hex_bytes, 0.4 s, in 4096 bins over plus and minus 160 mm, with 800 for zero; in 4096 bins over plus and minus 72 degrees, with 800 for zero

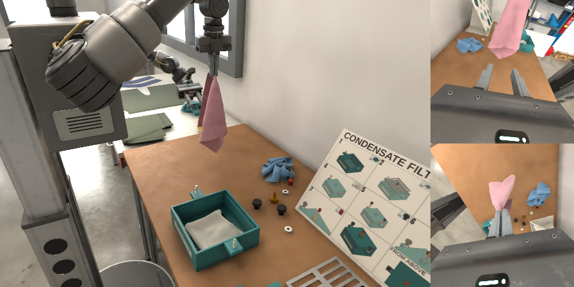R -7 245 948, -1 100 0, 94 1 35, 2. L -83 431 1144, 39 33 -86, -91 0 -41, 40. Base. Camera 1454, 0 48 88, 100 0 0

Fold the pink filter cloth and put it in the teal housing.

8047FA7FC7F980293DFFF82F8168BB85C82C7E4A35800800800
